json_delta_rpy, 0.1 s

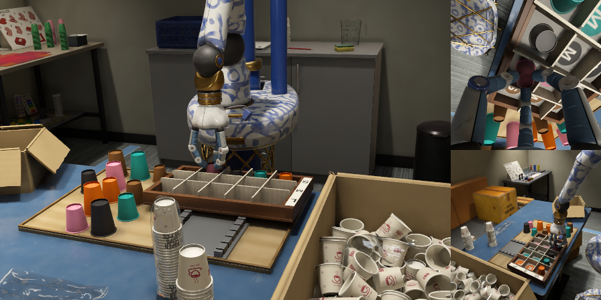R 394 4 77, 9 0 -100, 96 -26 9, 23, tips 0 -20 146, 18 9 147, -16 9 147. Base. Camera 1575 227 546, -93 -15 -34, -14 99 -4

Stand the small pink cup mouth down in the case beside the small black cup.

{"arm": {"position": {"x": -0.1, "y": 0.4, "z": -3.0}, "grip": 0.06}}
